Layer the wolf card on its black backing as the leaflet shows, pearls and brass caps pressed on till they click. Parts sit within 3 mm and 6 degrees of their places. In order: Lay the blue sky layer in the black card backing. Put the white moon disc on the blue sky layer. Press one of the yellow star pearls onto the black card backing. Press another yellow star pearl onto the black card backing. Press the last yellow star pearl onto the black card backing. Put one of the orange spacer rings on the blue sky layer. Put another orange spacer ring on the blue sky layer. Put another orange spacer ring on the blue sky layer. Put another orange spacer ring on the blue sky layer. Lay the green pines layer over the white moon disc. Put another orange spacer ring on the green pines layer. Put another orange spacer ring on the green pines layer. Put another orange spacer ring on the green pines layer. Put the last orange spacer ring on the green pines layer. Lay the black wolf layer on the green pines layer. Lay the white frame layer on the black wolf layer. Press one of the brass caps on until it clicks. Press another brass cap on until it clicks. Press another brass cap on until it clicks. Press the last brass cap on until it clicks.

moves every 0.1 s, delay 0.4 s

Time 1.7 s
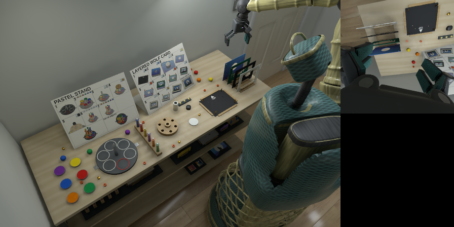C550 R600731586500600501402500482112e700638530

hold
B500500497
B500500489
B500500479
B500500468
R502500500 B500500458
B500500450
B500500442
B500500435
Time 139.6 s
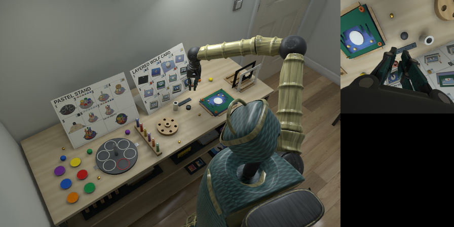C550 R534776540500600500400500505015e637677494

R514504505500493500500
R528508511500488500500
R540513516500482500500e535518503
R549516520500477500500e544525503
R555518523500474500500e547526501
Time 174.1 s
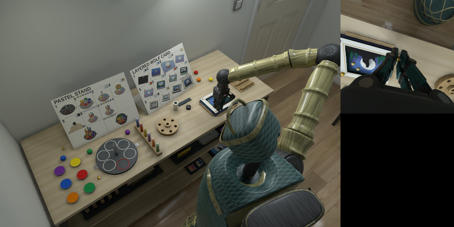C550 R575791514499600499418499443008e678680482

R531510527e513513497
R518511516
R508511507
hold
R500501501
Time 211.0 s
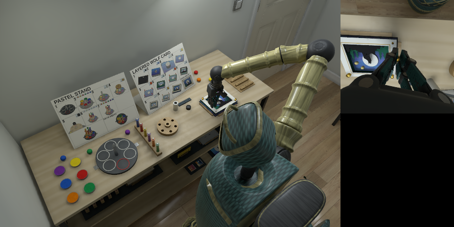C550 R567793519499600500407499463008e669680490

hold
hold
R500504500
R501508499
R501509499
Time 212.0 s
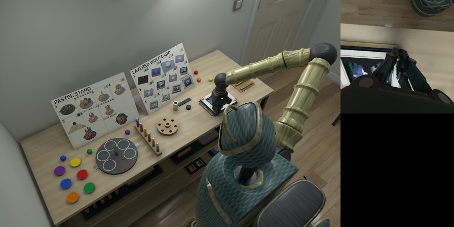C550 R572802516500600500408500462008e672683491

R500502500
R500498500
hold
hold
hold
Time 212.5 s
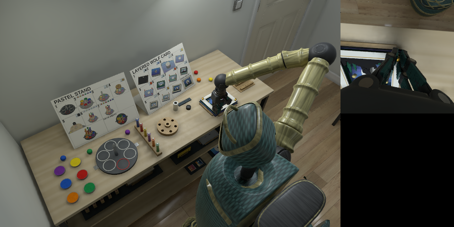C550 R572803516500600501408500462008e671683491

hold
R500498499
hold
R499498499
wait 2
R500499500
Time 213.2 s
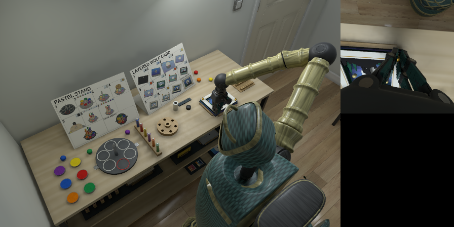C550 R572802516500600500408500462008e672683491

R500499500500500500509
hold
hold
hold
R500499499
R500492499e505502497
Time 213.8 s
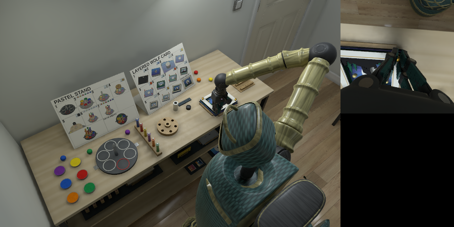C550 R572802516500600500408500462012e672683490

R499482500500500500540e507499494
R499466500500500500540e510493488
R500454500500500500540e512488482
R500454499e510489483
R500460499e508490486
R499472501e504493491
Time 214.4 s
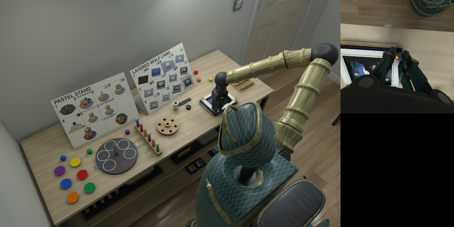C550 R572798516500600500408500462021e674683489

R499483501
R500492500
hold
hold
hold
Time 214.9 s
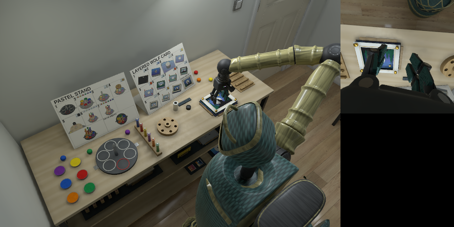C550 R572776516499600500408500462060e679677481

R499500499
hold
R499500499
hold
hold
hold
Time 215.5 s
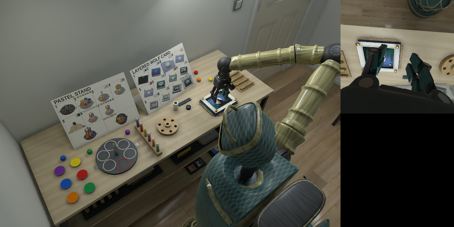C550 R572775516500600500408500462060e680677480

hold
hold
hold
hold
hold
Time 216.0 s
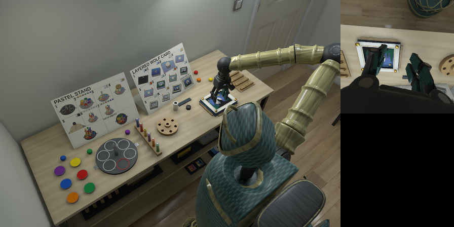C550 R572775516500600500408500462060e679677480

hold
hold
hold
hold
hold
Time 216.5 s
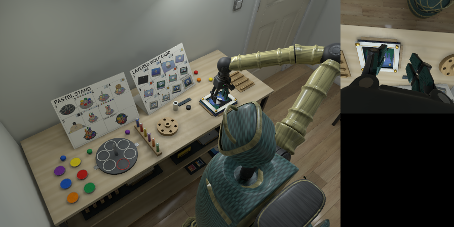C550 R572775516500600500408500462060e679677480

done
